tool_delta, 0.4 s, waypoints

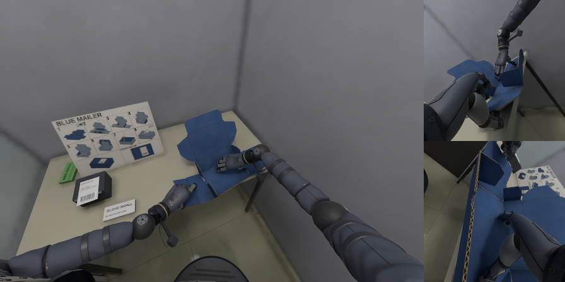R 103 697 445, -3 96 28, -100 -1 -7, 96, tips 15 -26 115, 21 120 116, 4 120 117, -13 120 113, -28 116 94. L -88 641 280, 32 84 44, -53 55 -65, 31, tips 15 -15 108, 16 -79 108, 6 -43 74, -10 -40 66, -21 -39 59. Base. Camera 703, 0 73 69, 100 0 0

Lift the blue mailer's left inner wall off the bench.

R502499505500501500500t502501500i502498501m500500500r500500500l500501499 L507457487502486500499t500500500i500500500m500500499r500500500l500500500
